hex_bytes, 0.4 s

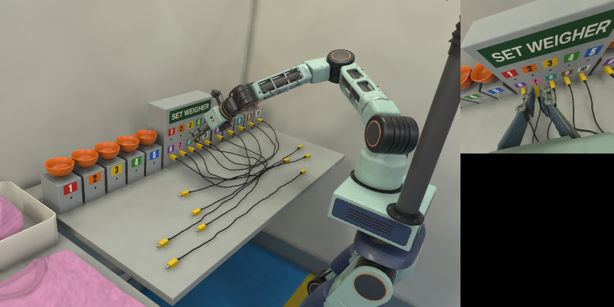R -70 562 1321, -57 72 40, 58 0 82, 13. Camera 1518, 5 42 90, 99 -11 0

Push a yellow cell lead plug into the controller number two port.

8727CA871800800800FFF
